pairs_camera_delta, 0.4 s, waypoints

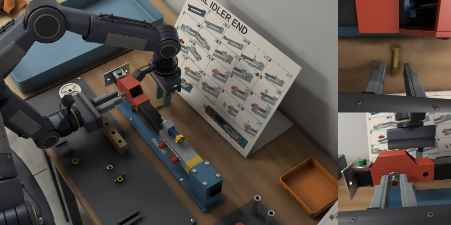R -150 -42 1487, 82 -43 38, 57 64 -52, 16. L -17 -41 1549, -4 65 76, -49 -68 55, 28. Base. Camera 1206, 0 -63 -78

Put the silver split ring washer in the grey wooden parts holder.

R: position x=-47 y=+27 z=-44 rotation rx=-14.0 ry=-14.9 rz=+13.0 grip=-16 | L: position x=-2 y=+14 z=+15 rotation rx=+0.3 ry=-0.3 rz=-0.8 | base forward=+0 left=+0 turn_left=+0.0
